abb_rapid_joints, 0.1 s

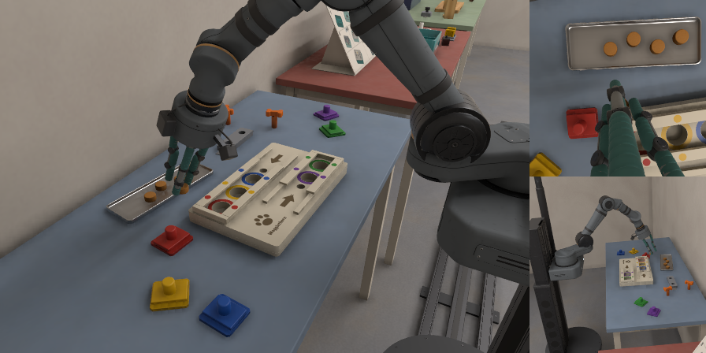R joints -37 19 32 100 -22 30 -10, 662 215 85, 39 1 -92, 48 -86 19, 31. Torso joints 685. Base. Camera 161 763 555, 40 -74 -54, -88 -47 0
MoveAbsJ [-36.8,18.9,32.2,99.9,-21.9,30.4,-9.5], vmax, fine, tool0;
g_MoveTo 30.9;
Set_torso [685.3];
Set_base [0.0,0.0,0.0];

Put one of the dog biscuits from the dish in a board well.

MoveAbsJ [-42.1,25.1,26.4,111.8,-26.9,24.6,-0.1], vmax, fine, tool0;
g_MoveTo 28.8;
Set_base [0.0,-0.2,0.0];
